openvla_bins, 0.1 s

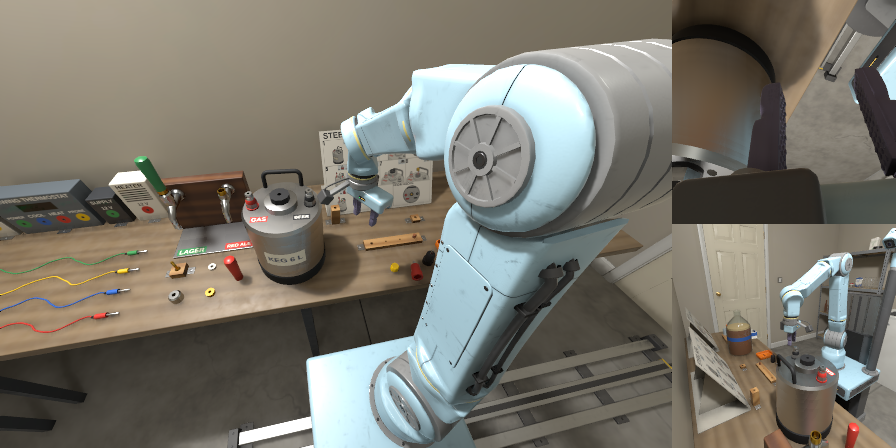R 57 -32 581, 1 68 73, 67 54 -51, 41. Camera 633, 0 -68 -73

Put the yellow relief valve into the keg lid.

138 139 135 126 107 106 144
